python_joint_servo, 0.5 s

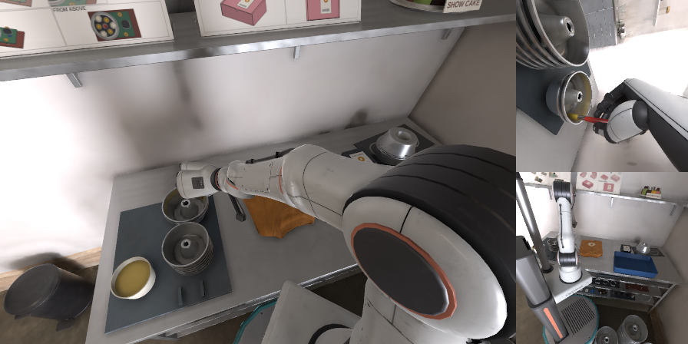R joints -58 14 123 -58 -31 -2, 325 584 1040, 53 48 -70, -63 77 5, 7, tips 22 53 176, 34 81 178, 10 80 179, -14 62 79, -31 60 72. Torso joints 583. Base. Head 26 50. Camera 9 192 1645, 58 28 -77, 44 -90 0
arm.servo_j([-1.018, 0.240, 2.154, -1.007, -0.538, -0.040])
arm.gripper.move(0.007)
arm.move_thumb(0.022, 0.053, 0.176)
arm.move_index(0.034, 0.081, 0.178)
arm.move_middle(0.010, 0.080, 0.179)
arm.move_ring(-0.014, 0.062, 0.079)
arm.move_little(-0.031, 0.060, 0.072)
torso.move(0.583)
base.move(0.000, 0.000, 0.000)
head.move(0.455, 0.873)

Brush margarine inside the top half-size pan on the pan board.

arm.servo_j([-1.092, 0.142, 2.309, -0.807, -0.519, -0.214])
arm.gripper.move(0.000)
arm.move_thumb(0.023, 0.080, 0.166)
arm.move_index(0.031, 0.068, 0.173)
arm.move_middle(0.009, 0.067, 0.173)
arm.move_little(-0.030, 0.059, 0.073)
